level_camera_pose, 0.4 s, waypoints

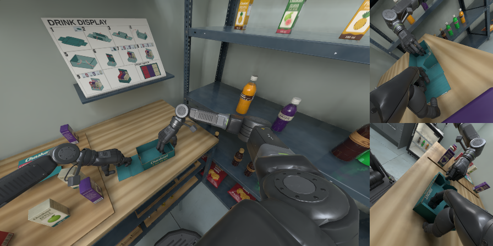R -77 533 404, -1 100 0, -82 -1 -58, 46, tips 15 17 124, 24 78 126, 7 78 126, -10 40 66, -22 39 59. L -285 539 286, 6 100 3, -85 7 -53, 26, tips 17 -19 106, 16 -75 107, 6 -43 75, -10 -40 66, -21 -39 59. Base. Head -34 40. Camera 549, 1 66 75, 100 -2 0
R481633351499600500418499442046t500500500i500500500m500500500r500500500l500500500 L429635322506600503415507447026t500500500i500500500m500500500r500500500l500500500 B500500500 E500500

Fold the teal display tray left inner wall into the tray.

R485635355501600500418501442043i500495500m499497501r500501500 L432635325506600503415507447026m500500501l500500501
